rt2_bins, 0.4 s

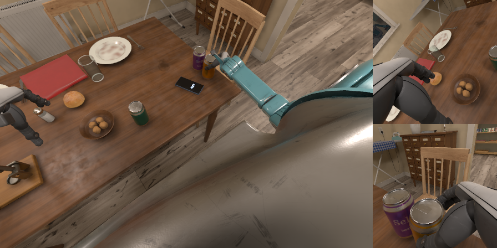R 536 -521 94, 68 19 -71, 26 -96 -1, 58, tips 14 10 125, 21 84 125, 3 83 125. L 480 140 298, 0 0 -100, -94 34 0, 96, tips 15 12 123, 21 -106 124, 4 -106 125. Camera 103 -39 645, 37 -28 -88, -60 -80 0

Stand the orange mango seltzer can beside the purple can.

0 128 127 125 128 128 128 137 127 106 134 128 142 131 128 136 130 128 128 128 128 128 128 0 128 128 128 128 128 128 128 128 128
